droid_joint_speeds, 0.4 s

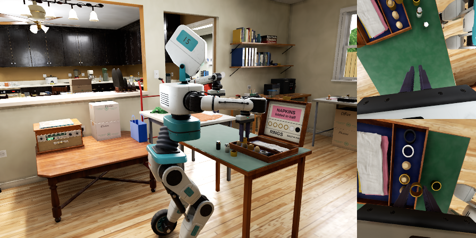R joints 87 35 -92 104 87 -87 -32, 439 -129 96, -1 -1 -100, -98 -20 1, 41. L joints 100 46 -81 113 -77 102 -21, 398 183 238, 0 0 -100, -100 0 0, 16. Torso joints 281. Base. Camera -496 -1417 578, 34 92 -21, 94 -35 -2

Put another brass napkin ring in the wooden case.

[0.01, -0.35, -0.04, -0.46, 0.03, 0.05, -0.10, 0.71, 0.00, 0.00, 0.00, 0.00, 0.00, 0.00, 0.00, 0.88, 0.001, 0.000, 0.000, 0.000]
